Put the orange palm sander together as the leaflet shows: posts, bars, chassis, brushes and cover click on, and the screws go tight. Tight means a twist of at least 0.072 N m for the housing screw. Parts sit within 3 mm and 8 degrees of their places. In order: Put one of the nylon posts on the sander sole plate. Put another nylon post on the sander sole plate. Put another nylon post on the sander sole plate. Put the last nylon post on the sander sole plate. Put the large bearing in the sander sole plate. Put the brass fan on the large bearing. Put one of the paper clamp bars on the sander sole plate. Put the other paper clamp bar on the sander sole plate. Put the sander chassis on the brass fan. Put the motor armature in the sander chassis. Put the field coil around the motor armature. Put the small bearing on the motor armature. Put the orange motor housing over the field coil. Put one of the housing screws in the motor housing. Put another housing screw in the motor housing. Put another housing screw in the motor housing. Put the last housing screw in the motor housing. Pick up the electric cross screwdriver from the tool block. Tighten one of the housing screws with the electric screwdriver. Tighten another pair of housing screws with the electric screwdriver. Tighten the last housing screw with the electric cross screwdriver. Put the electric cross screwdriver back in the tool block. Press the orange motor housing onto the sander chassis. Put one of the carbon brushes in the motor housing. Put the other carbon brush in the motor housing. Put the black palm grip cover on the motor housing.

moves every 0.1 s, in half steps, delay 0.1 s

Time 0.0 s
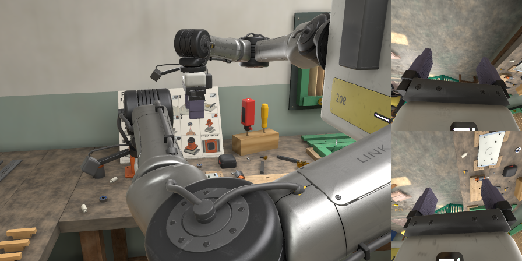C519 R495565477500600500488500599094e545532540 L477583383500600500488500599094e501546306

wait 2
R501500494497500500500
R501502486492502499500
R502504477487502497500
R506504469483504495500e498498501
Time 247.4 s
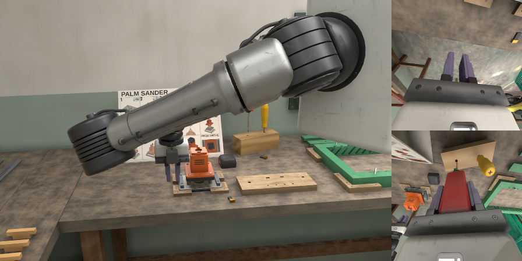C519 R549580592500600501591499542042e622520558 L478614476500600500600500510015e452556400

hold
hold
R500502500
R498506501501502502500
R498510501
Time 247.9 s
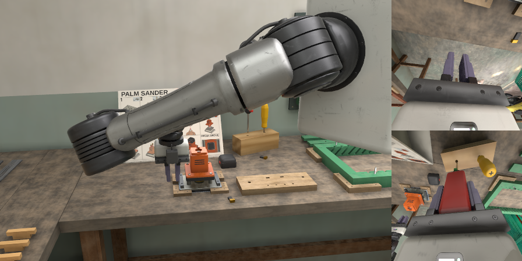C519 R549581592500600501591499542042e622520558 L478614476500600500600500510015e452556400

R500510500
R501514502
R501518502
R500528500
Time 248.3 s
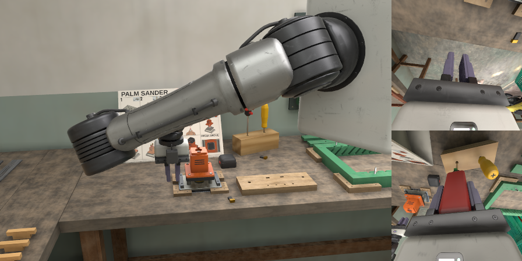C519 R549584592500600501591500541042e622522558 L478614476500600500600500510015e452556400

R500538500
R500546500e492516499
R500544500e493516498
R500536500e493516498
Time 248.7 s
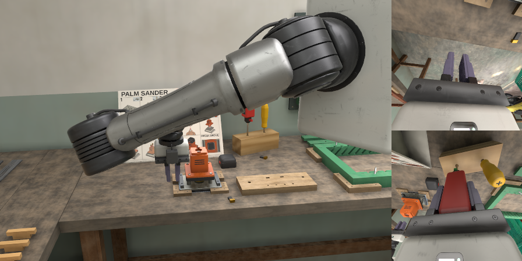C519 R549593592500600501591500541042e620526558 L478614476500600500600500510015e452556400

R500528500e496512498
R500518500e493508501
R500510500
hold
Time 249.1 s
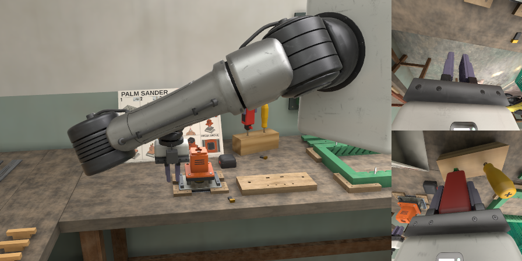C519 R549599592500600501591500541042e619528558 L478614476500600500600500510015e452556400

hold
hold
R500500503500500500514
hold
hold
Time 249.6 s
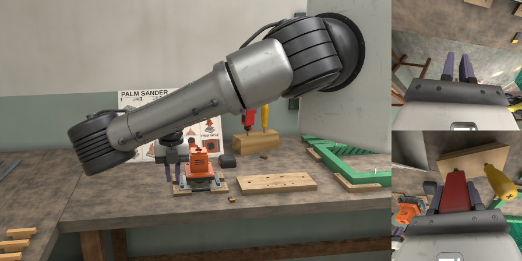C519 R549599592500600501591500541045e619528558 L478614476500600500600500510015e452556400

hold
hold
hold
R500490500 L505498509500500500511
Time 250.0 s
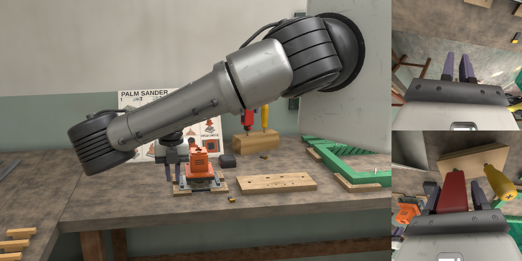C519 R549599592500600501591500541056e619528558 L478614477500600500600500510015e452556400

R500468500 L511492527
R500446500 L524482552
R500434500 L536474576
R502428499 L542466590
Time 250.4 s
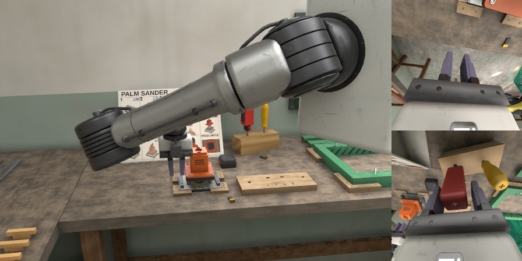C519 R549589592500600502591500541056e621524558 L482611487500600500600500510026e455557410

R502424496e514462501 L545462597
R509436482e520462502 L547464599
R518460459497500500500 L545468597
R529502438 L543480584
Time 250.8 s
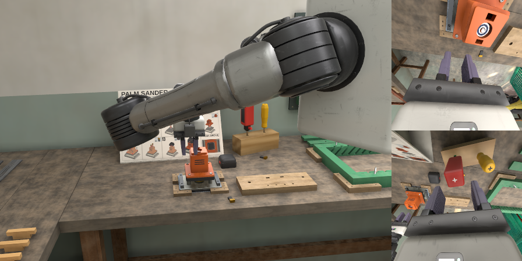C519 R551576588500600501591500541056e626517558 L492603508500600500600500510026e463554431

R535546423 L535496565
R533578427 L519514539
R526594437 L507526518
R519584456 L501526504
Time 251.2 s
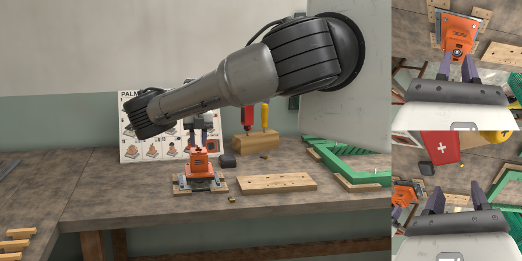C519 R557590573500600501591500541056e635523558 L497605518500600499600500510026e470555441

R513562474
R506536488e497508500 L499506498
R500514497 L500508500
L500516497
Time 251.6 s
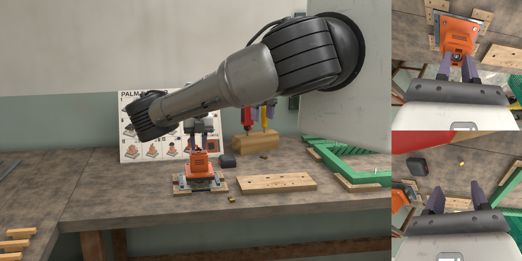C519 R559599569500600500591500541056e635526557 L497608518500600500600500510026e471556441

L502524496499500498500
R500500500 L502528493497500500500e502506499
L504538489
R503502497499500498500 L506540488496500498500
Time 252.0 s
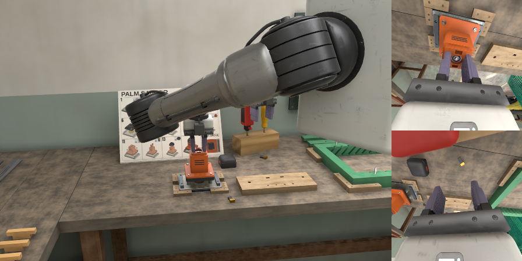C519 R559599570500600501591500541056e635526557 L497609518500600500600500510026e471556440

hold
L504532492497500500500
L502514496
L500500500500500500500
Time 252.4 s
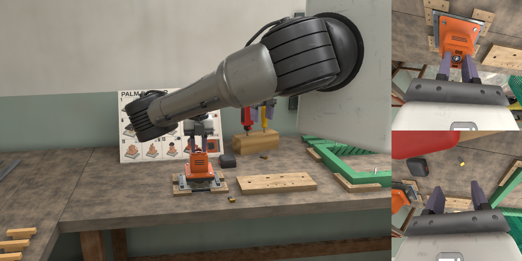C519 R559600569500600500591500541056e635526557 L497609518500600500600500510026e471556441

L500490500
L500484500
hold
hold
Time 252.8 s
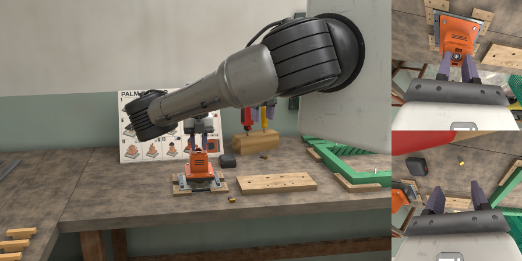C519 R559599569500600500591500541056e635526557 L497607518500600500600500510026e470555441

hold
R500500500 L503478497
L509458492500498500500
L527462473500494500500
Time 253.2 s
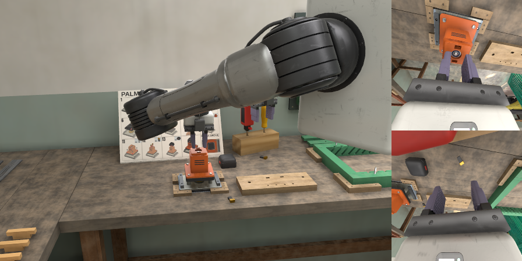C519 R559599569500600500591500541056e635526557 L498602517500600500599500510026e469553440

L551486448500490500500
L568522429500486500500
L572554424500486500500e501544466
L567580430499486498500
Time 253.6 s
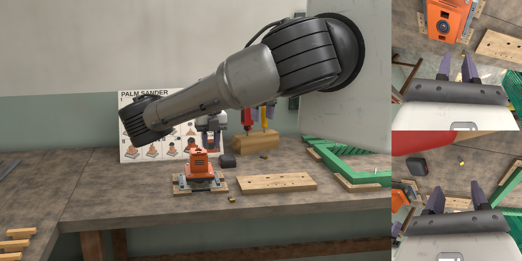C519 R559599569500600500591500541056e635526557 L511606504500600500598500519026e468559434

L555596445499486498500
L540606460499488498500
L525606474500492500500
L513586487
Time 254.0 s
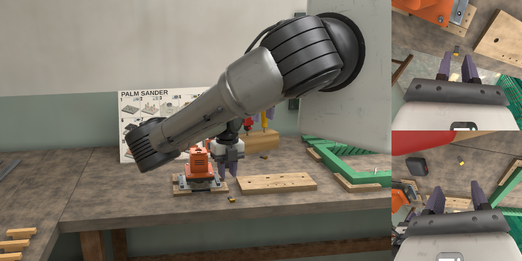C519 R559599569500600500591500541056e635526557 L520627494500600500596500528026e473572428

L505556496500498500500
L498528501
hold
hold
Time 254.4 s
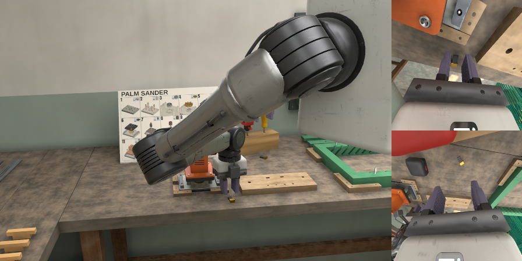C519 R559599569500600500591500541056e635526557 L520635494500600500596500529026e476576427

hold
L499510498500502500500
L499522498500504500500e501500502
L500524497
L500520500
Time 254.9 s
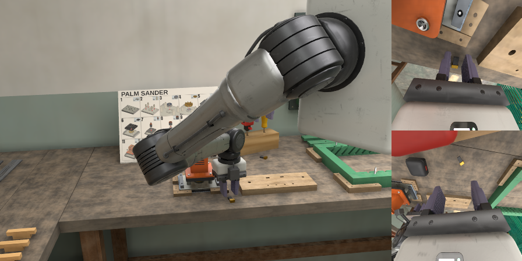C519 R559599569500600500591500541056e635526557 L520638494500600500596500527026e476576427

L500514500
L501508502500500500474
L501502502
L500500500
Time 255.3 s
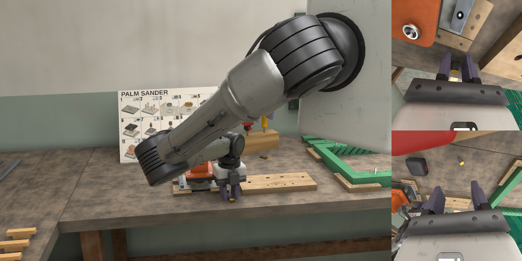C519 R559599569500600500591500541056e635526557 L520641494500600500596500527026e477577427

hold
hold
hold
hold
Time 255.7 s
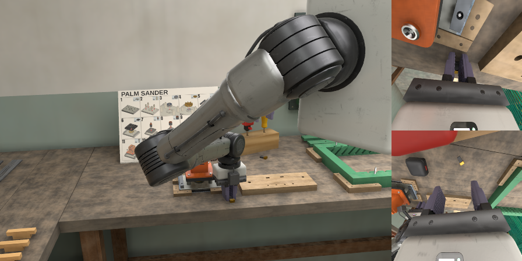C519 R559599569500600500591500541056e635526557 L520641494500600500596500527011e477577427

hold
R499500496500498500500 L500496500
R490496478501494504500 L500478500
R477492452502488509471 L500456500500496497500
R464486421504478517500 L500434500496478485500
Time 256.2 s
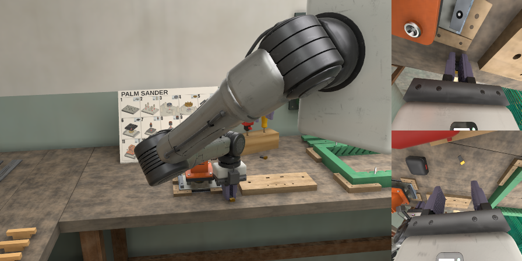C519 R557598564497600501589502545056e635526557 L520636494501600500596499528011e475575427

R454480396506470523500 L498422501491460474500
R451476383510462528500e493500501 L494426502486448467500
R448474380512458531500e484498503 L493438503482444465500
R448472380516454533500 L488448507478442464500
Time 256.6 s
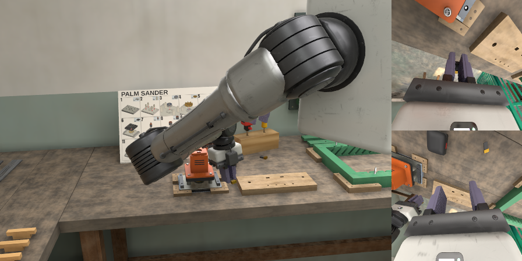C519 R548594544480598504575513564041e634526558 L520622494520598496582485556011e472574423

R448472380519452533500 L486456509474444465500
R446474379525454534500 L482458510471446467500e495498494
R444476380528456534500 L478460510468448467500e495496497
R439482384529458533500 L473460511465452469500
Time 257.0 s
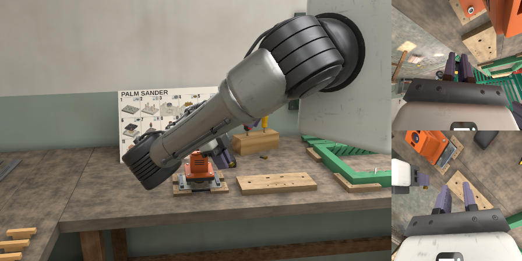C519 R537588517454588508545515588027e622531558 L517612496547588492547483587011e471574422

R437492394530460530500 L476458512464456472500
R437512425525470524500e412540481 L480462511472468479500
R443530461518482516500 L486470509481480487500
R454536488510492510500 L494482505
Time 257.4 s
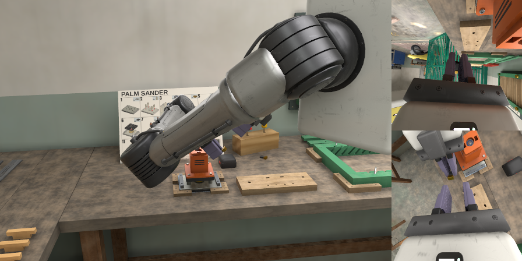C519 R522590497434575511518501598027e604540554 L511603498566574489517499599011e471573423

R470532501 L500494503499498498500
R484520505
R493510503
L500500500
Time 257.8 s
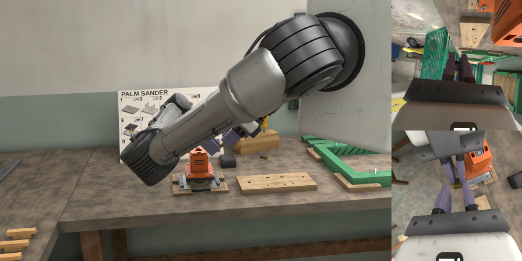C519 R518594498433573511517500599027e602544552 L511602499567573489516500599011e471573423

R498500501
hold
hold
R493508503
R485514504
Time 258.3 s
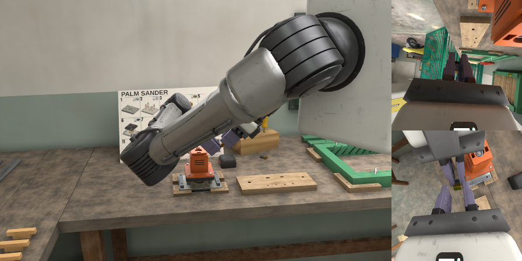C519 R516596498433573511517500599027e601544552 L511602499567573489516500599011e471573423

R487512503
R494506502500500500473
R498502501
hold
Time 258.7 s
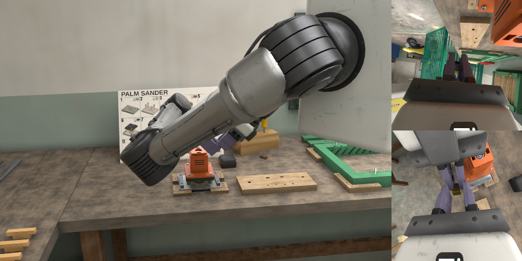C519 R515597499433573511517500599027e600545551 L511602499567573489516500599011e471573423

hold
hold
hold
hold
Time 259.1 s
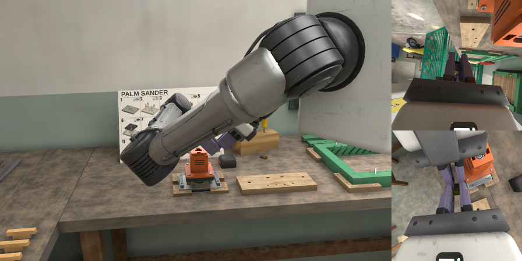C519 R515597498433573511517500599015e600545551 L511602499567573489516500599011e471573423

hold
L500500500500500500510
L500500500500500500509
hold
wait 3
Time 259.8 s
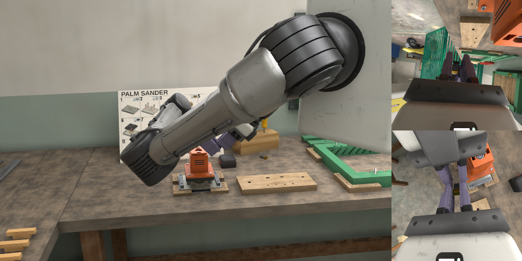C519 R515597499433573511517500599015e600545551 L511602499567573489516500599020e471573423

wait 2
R512486498 L478492502500500503500
R522476498499502498500 L459482497501500507500
R511476504488512492500e501476507 L455468470505500525500
R493484511475526485500 L464458434507500543500
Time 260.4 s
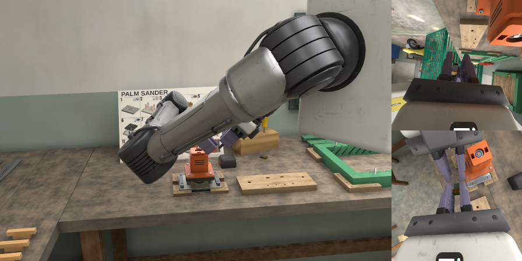C519 R518593499435575511521503598015e601542553 L505598496560579490516500599020e466569420

R475492520467540478500 L475448402508500558500
R466498525463548473500 L485444386510500564500
R463500527463554471500 L489440382510500564500e447440432
R462504526465556469500 L490442390509500555500e446414446
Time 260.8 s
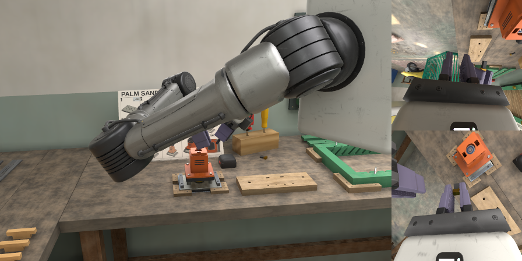C519 R512592503451587509549519585015e595540551 L501588477525597496516500599020e455559404

R462506526469558468500 L492454414506500539500e456416461
R462508526475560469500 L495470443502500522500e476450473
R463510527478560469500 L500484472499500508500e490478488
R465514526482560468500
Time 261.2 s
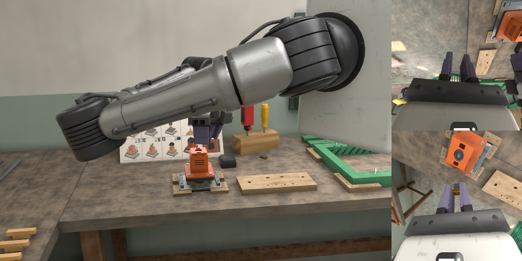C519 R504594508476597504585518550015e584541547 L500579460500600500516500599020e448547398

R468520524488556469500e445504470 L500500500
R472524520491550474500e450504471
R484526513495532484500
R495526504498512494500 L500500500
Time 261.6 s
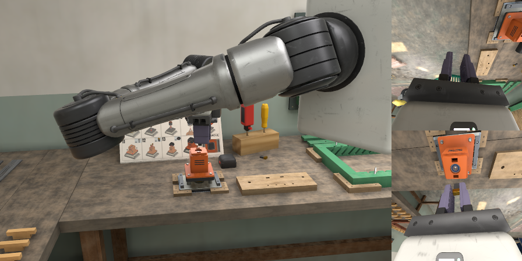C519 R497598513498600500599502512015e574543541 L500579460500600500516500599020e448547398

R502520499502504499500
R502512499
R500504500500500500500
hold
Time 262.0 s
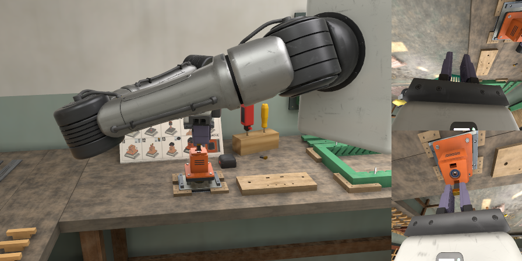C519 R497602513500600500600500509015e574545540 L500579460500600500516500599020e448547398

hold
hold
R500502503502502499500
R498504504503504500500
R498504501
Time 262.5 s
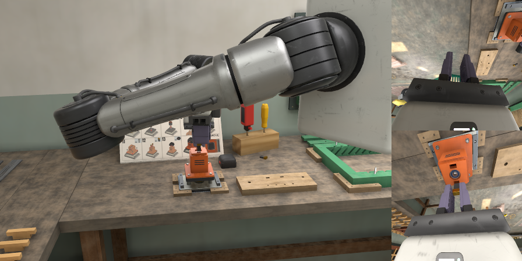C519 R497602514500600501600500508015e574545540 L500579460500600500516500599020e448547398

R500504500
R500506500
R500508500
R500508500
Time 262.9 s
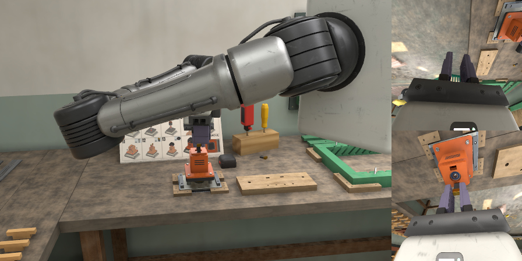C519 R497603514500600501600500507015e574545539 L500579460500600500516500599020e448547398

R500508500
R500506500
hold
hold
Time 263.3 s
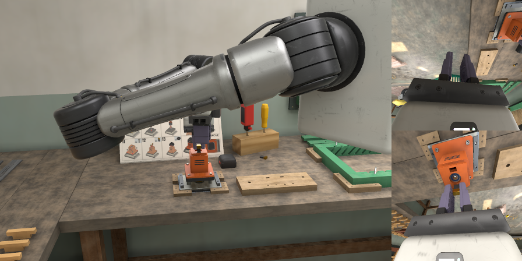C519 R497605514500600501600500507015e574546539 L500579460500600500516500599020e448547398

hold
R500512500
R500524500
R503530500499500498500
R504526499
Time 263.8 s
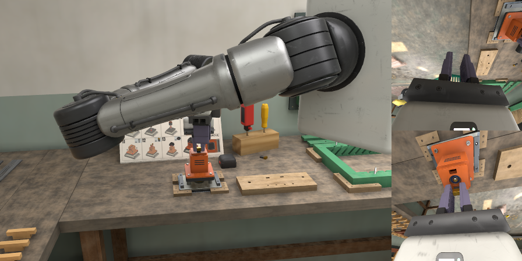C519 R497608514500600501600500507015e574548538 L500579460500600500516500599020e448547398

R507526499500500497500
R509534498
hold
hold
